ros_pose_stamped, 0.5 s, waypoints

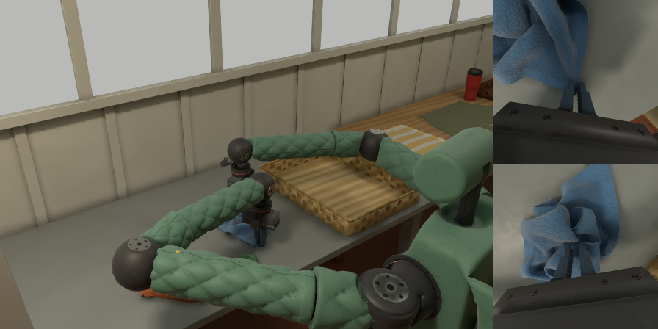R 798 101 49, 0 0 -100, 36 -93 0, 15. L 613 160 15, 1 0 -100, -88 -47 -1, 9. Base. Camera -366 925 932, 72 -53 -46, -60 -80 -2
right_pose: {position: {x: 0.7976, y: 0.1007, z: 0.0488}, orientation: {x: 0.983, y: 0.185, z: -0.001, w: 0.001}}
right_gripper: {position: 0.0147}
left_pose: {position: {x: 0.6134, y: 0.1596, z: 0.0150}, orientation: {x: -0.858, y: 0.514, z: -0.004, w: 0.003}}
left_gripper: {position: 0.0093}
base: {forward: 0.0000, left: 0.0000, turn_left: 0.000}

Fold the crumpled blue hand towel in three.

right_pose: {position: {x: 0.8008, y: 0.0953, z: 0.0505}, orientation: {x: 0.983, y: 0.185, z: -0.001, w: 0.001}}
right_gripper: {position: 0.0012}
left_pose: {position: {x: 0.6199, y: 0.1625, z: 0.0135}, orientation: {x: -0.860, y: 0.510, z: -0.002, w: -0.002}}
left_gripper: {position: 0.0044}
